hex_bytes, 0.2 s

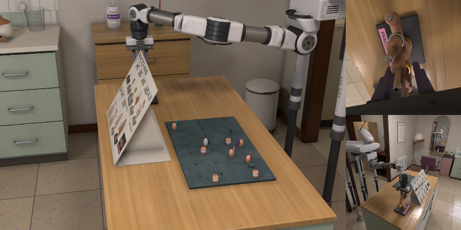R -141 664 1890, 0 100 -1, 99 0 17, 35. Base. Camera 825, 0 43 90, 100 0 0

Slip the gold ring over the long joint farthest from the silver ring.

7FE7FF804800800800AE2800800800
